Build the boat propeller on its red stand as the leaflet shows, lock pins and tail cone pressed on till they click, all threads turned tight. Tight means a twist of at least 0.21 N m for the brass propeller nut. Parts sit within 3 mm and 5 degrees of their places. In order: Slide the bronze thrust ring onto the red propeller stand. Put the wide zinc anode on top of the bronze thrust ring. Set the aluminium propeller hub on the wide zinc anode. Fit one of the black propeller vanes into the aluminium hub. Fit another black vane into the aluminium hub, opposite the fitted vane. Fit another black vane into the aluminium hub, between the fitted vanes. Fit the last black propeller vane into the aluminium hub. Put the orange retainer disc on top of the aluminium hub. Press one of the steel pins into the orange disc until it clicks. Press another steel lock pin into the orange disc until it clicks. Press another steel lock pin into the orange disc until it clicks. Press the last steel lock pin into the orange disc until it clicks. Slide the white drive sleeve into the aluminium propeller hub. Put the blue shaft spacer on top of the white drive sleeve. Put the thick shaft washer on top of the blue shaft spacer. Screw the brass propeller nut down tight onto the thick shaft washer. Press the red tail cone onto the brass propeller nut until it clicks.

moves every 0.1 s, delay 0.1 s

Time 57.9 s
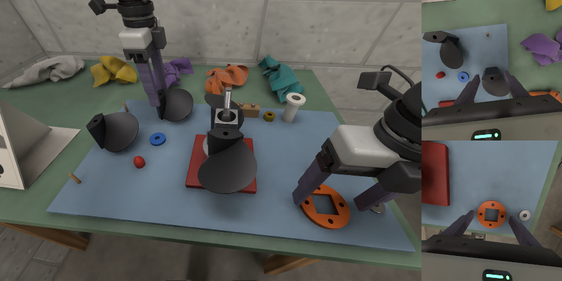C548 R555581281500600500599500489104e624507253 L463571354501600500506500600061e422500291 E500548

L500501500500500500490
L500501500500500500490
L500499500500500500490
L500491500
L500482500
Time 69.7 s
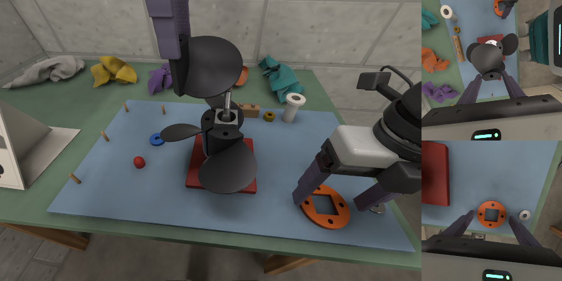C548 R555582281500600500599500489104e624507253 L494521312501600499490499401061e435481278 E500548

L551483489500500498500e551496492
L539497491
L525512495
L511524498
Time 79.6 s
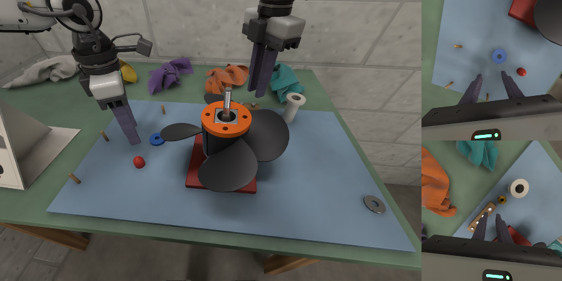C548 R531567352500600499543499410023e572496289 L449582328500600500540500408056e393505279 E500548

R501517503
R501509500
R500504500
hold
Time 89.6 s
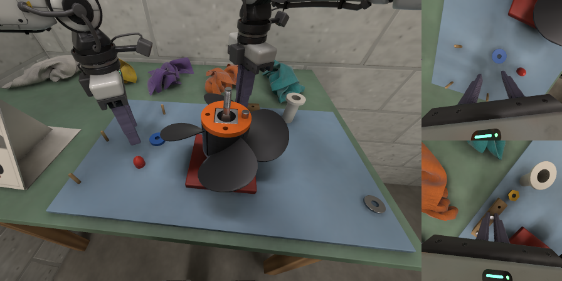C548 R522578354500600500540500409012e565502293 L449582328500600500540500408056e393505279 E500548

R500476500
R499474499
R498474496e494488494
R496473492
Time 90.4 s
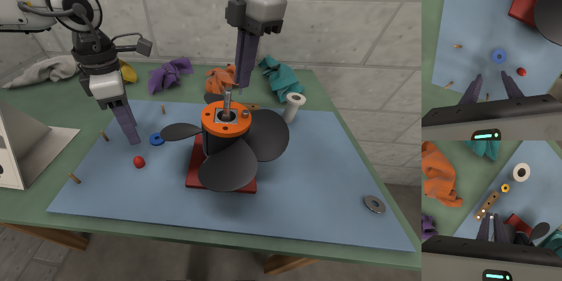C548 R518556347500600500541500409012e564492287 L449582328500600500540500408056e393505279 E500548

R477470458e498475479
R477470458
R477470458
R478471458499501500500
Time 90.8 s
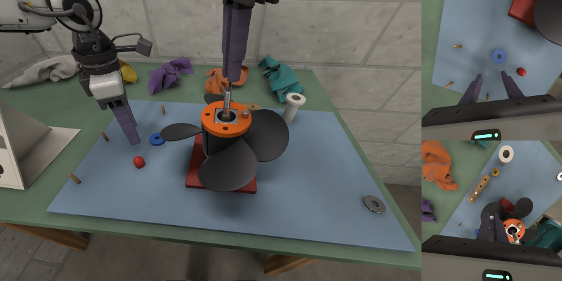C548 R507541327500600501540500409012e563479276 L449582328500600500540500408056e393505279 E500548

R480478461
R482489466
R487505478e498493492
R493517489e501498497
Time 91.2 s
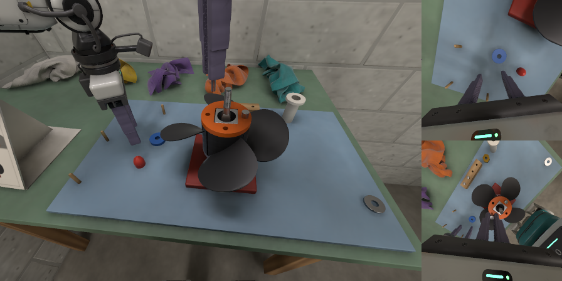C548 R499533312500600500540500408012e561475271 L449582328500600500540500408056e393505279 E500548

R498516496
R500509499
R500504500
R500503500 L500500500
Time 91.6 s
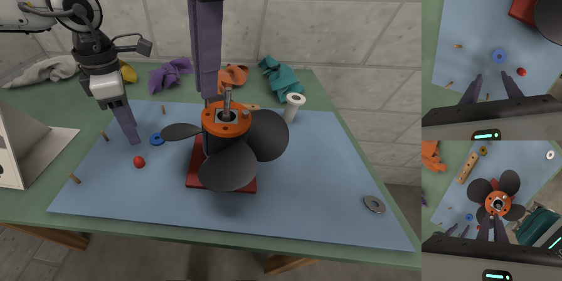C548 R497539309500600500540500408012e562475271 L449582328500600500540500408056e393505279 E500548

hold
hold
hold
R501502501
R501505501
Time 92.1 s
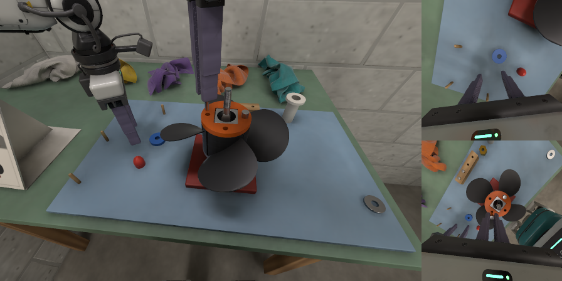C548 R497540309500600500540500408012e562475271 L449582328500600500540500408056e393505279 E500548

R501508500
R500510500
R500511500
R500510500
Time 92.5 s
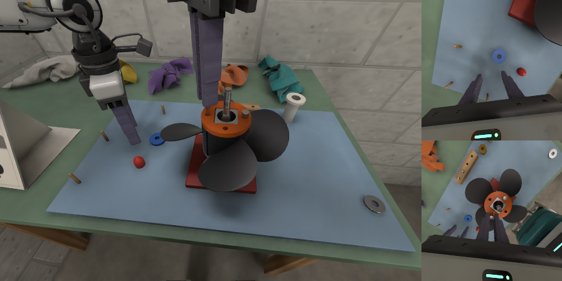C548 R498544309500600500540500408012e563476272 L449582328500600500540500408056e393505279 E500548

R500509500
R500511500
R500511500
R501511500
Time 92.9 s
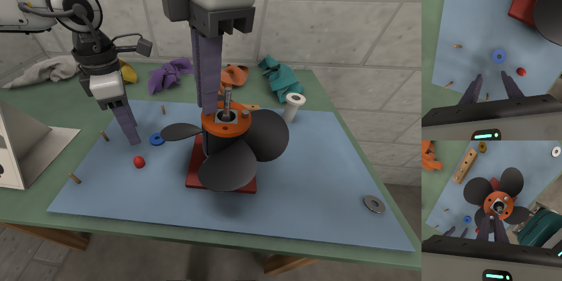C548 R498547309500600500540500408012e563476273 L449582328500600500540500408056e393505279 E500548

R501513500
R500513500
R500509500
hold
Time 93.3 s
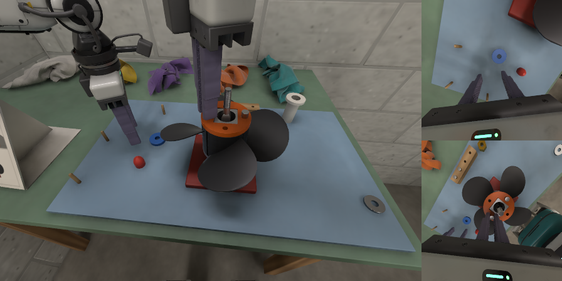C548 R498550309500600500540500408012e564477273 L449582328500600500540500408056e393505279 E500548

hold
R501503500e500498498
R501501500500499500511e499498497
R501500500
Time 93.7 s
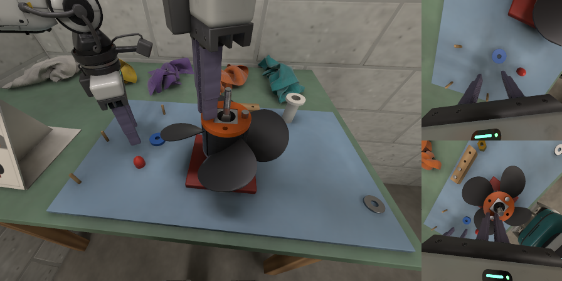C548 R498549309500600500540500408012e563476273 L449582328500600500540500408056e393505279 E500548

R500500500500500500500
R500500500
R500498500
R500490500
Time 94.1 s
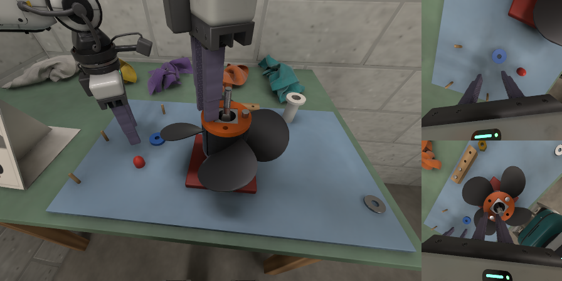C548 R498549309500600500540500408023e564476272 L449581328500600500540500408056e393505279 E500548

R501481503
R506482517
R511489533
R515504544
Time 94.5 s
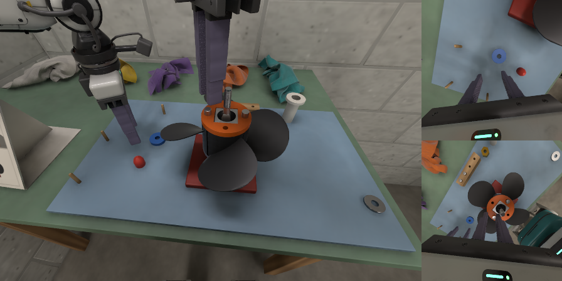C548 R500542316499600500540500408023e563478274 L449581328500600500540500408056e393505279 E500548

R516517549e494519520
R517524550e492521521
R517524551e491524522
R517524551501499499500
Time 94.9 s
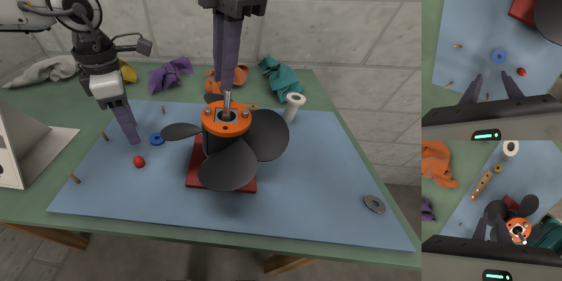C548 R507550335499600499540499408023e561485281 L449581328500600500540500408056e393505279 E500548

R516525548
R512530537
R508534524
R504534512
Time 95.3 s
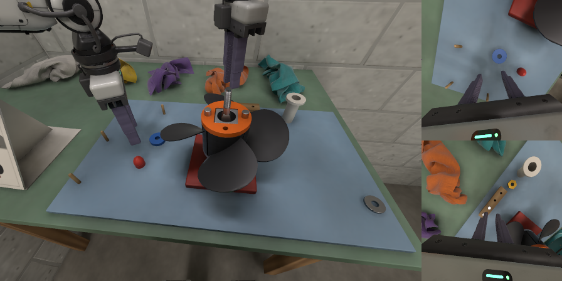C548 R514564354500600499541499409023e555500292 L449582328500600500540500408056e393505279 E500548

R501529504
R499519500
R500510500
R500504500
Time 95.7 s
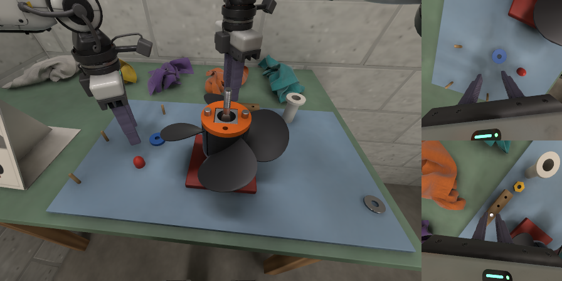C548 R514573355500600500541500409023e557503294 L449582328500600500540500408056e393505279 E500548

R500502500
hold
hold
hold
R499506500500500501500
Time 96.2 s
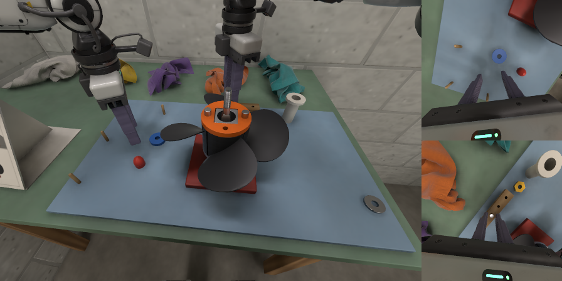C548 R514574355500600500541500409023e557503294 L449582328500600500540500408056e393505279 E500548

R498512500
R499511500
R500507500
hold
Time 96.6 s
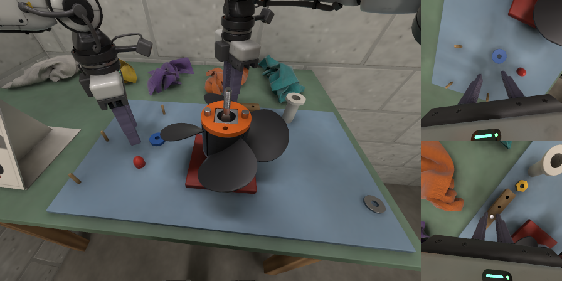C548 R513578355499600500541500409023e558505295 L449582328500600500540500408056e393505279 E500548

R500501500
hold
R500500500500500500477
hold
hold
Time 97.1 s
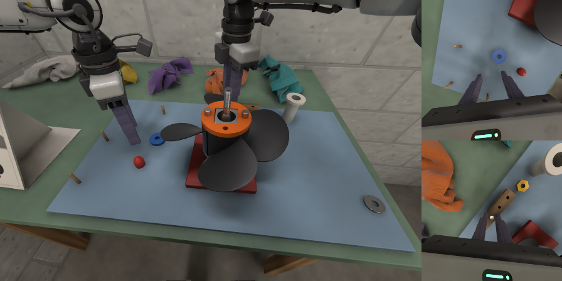C548 R513578355499600500541500409020e558505295 L449582328500600500540500408056e393505279 E500548

hold
hold
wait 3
R500491500
R500481500e495491496
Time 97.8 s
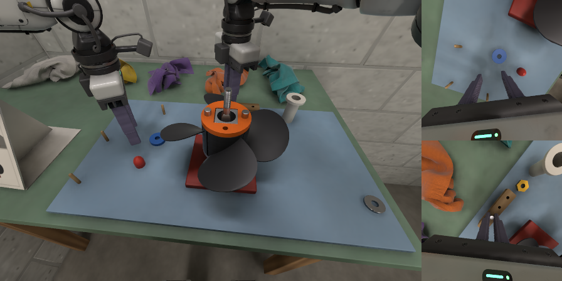C548 R514578355500600500541500409012e558505295 L449582328500600500540500408056e393505279 E500548

R499474499
R499472498
R500471496500499500500
R499471492500496500500
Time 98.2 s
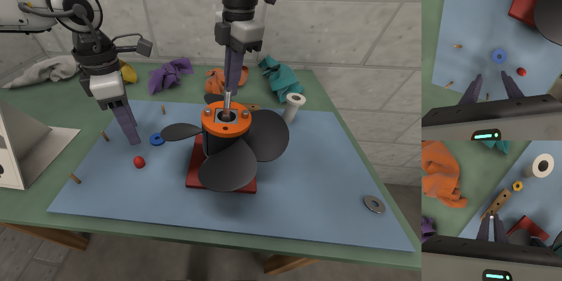C548 R513565354499600500541500409012e556500292 L449582328500600500540500408056e393505279 E500548

R497465483500491500500
R496460473499487500500
R495459463499484500500
R493463457500482500500e514471478
